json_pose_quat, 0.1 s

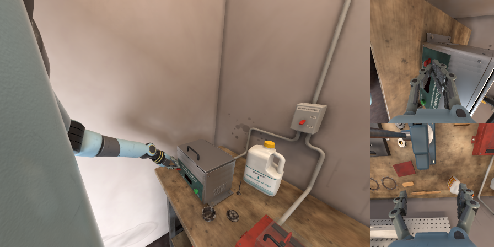R 628 -241 1275, 0 0 -100, 0 100 0, 104. L 388 638 995, 70 9 -71, 70 8 71, 0. Camera 118 80 1470, 49 81 -32, 86 -51 0
{"right": {"position": [0.628, -0.241, 1.275], "rotation": [0.001, 0.001, 1.000, 0.000], "gripper": 0.104}, "left": {"position": [0.388, 0.638, 0.995], "rotation": [0.254, 0.613, 0.691, 0.287], "gripper": 0.000}}

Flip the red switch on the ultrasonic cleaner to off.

{"left": {"position": [0.394, 0.639, 0.979], "rotation": [0.258, 0.615, 0.686, 0.291]}}
